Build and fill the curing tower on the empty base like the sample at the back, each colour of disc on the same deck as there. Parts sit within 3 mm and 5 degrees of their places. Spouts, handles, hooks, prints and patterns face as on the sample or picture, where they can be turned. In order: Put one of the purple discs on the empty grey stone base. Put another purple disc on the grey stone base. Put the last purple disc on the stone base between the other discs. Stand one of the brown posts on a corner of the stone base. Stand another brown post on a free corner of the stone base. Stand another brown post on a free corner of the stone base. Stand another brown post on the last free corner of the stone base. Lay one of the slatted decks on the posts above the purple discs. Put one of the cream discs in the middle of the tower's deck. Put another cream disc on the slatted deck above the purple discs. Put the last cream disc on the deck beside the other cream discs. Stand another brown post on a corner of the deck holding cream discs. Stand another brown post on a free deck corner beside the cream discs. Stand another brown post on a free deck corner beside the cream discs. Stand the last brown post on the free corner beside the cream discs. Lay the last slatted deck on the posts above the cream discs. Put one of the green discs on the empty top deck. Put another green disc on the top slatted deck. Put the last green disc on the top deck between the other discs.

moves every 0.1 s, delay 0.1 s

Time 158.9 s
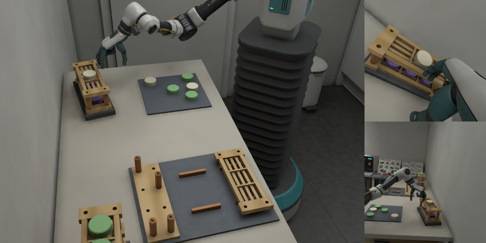C538 R433691594499600499403499475072t515504625i523591626m507590626r490541565l478540558e503678658

R549518524501508499500
R549518524501508499500
R548519523500507499500l501499501
R545523522500507499500
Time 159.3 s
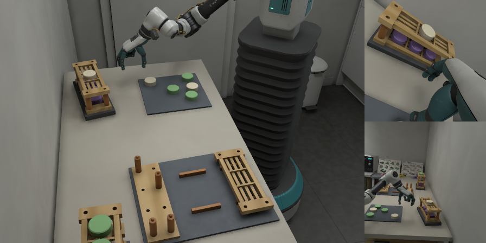C538 R452698604499600500401499485071t515504625i523590626m507590626r490540566l478539559e509681676

R540526519500506499500
R529528513501505499500
R515523506
R506515501
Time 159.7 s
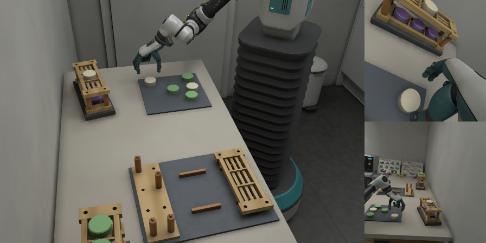C538 R464709609499600500400499492071t515504625i523590626m507590626r490540566l479539560e518686683

hold
hold
hold
hold
R501504499t500504500i500498500m500495500
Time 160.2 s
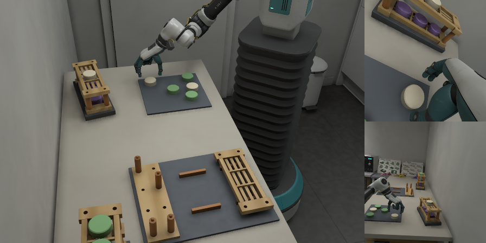C538 R464710610500600500400500492071t515504625i523590626m507590626r490540566l479539560e519687683

R501510498
R501514498t500504500m500495500
R500514499t500504500i500498500m500495500
R500514500t500504500m500495500
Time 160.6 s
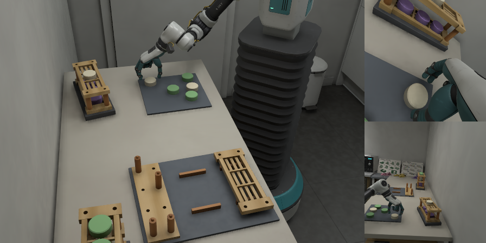C538 R464715609500600500400500492063t515509625i523588626m507584626r490540566l479539560e522690682

R501512500t500504500m500495500
R502507499t500504500i500498500m500495500
Rt499504500m500494500
Rt499504500i500498500m500494500
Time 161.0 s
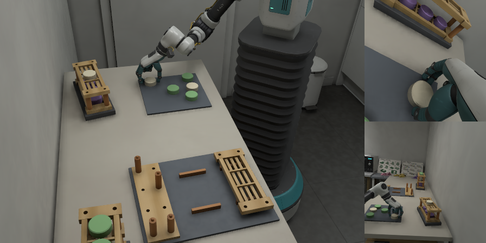C538 R464719609500600500400500492053t515513625i523586626m506578626r490540566l479539560e524691681

Rt500504500i500497500m500494500
Rt500499500m500500499
Ri500497499
Ri500497499
Ri500496500
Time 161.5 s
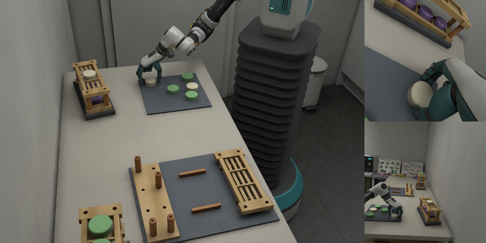C538 R464719609500600500400500492052t515512625i523582625m507577625r490540566l479539560e524691681

Ri501495500
Ri501495500
Ri500495500
R500495499i500495500
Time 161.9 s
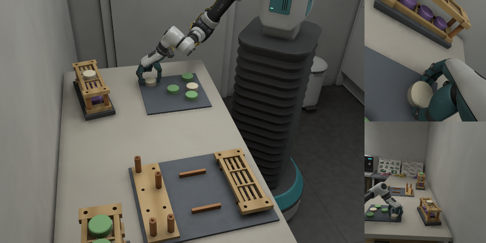C538 R464719609500600500400500492049t515512625i524576625m507577625r490540566l479539560e524691681

R500489499t500503500i500499500
R494480498t501510499i499498499m500496499r500501498l500501498
R484472496500499500500t501516498i499495499m500494499r500500497l501500497
R471468493500498500500t501516498i499492499m500493499r500500497l501500497
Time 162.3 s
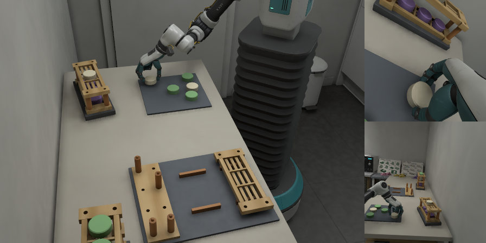C538 R462714609500600500400500491047t515514624i524576625m506576625r490540565l479539559e519688681

R460469490500497500500t501516498i499490499m500492499r500500497l501500497
R452470488500497500500m500491498r500500497
R450472488500497500500r500500497l500500498
R449472488500497500500t501517497r500500497l500500498
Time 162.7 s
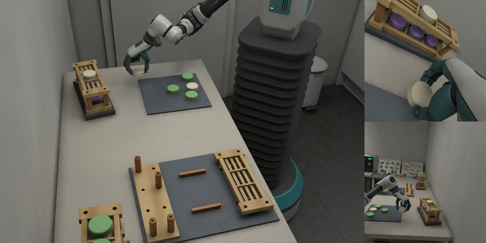C538 R446703605500600500401500488045t515515624i524575626m507575625r490540561l479539555e507679674

R450473488500497501500
R450473489500497501500m499493498r500501497l500501498
R450473489500497501500
R450474489500497501500
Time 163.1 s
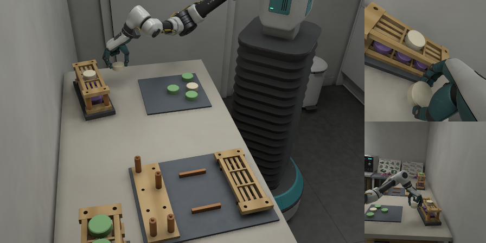C538 R426693601501600501401501484045t515515624i524575626m506575625r490540558l479540553e500673659

R449474488500497501500r499501499l500501499
R451478489500497501500
R457485489
R470496492500498502500r500501499l500501499
